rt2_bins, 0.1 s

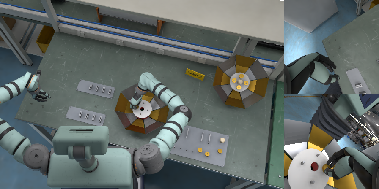R 416 -167 120, -1 1 -100, -72 69 1, 10, tips 12 27 104, 20 50 105, 6 50 104. L 426 321 217, -1 -60 -80, 15 -80 59, 16, tips 13 -25 105, 20 -54 105, 6 -54 106. Base. Camera -233 -222 1718, 41 1 -91, 0 -100 -1

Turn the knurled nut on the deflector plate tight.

0 128 128 128 128 128 110 255 128 132 126 128 126 127 128 126 127 128 128 128 128 128 128 202 128 128 128 128 128 128 128 128 128 128 128 128
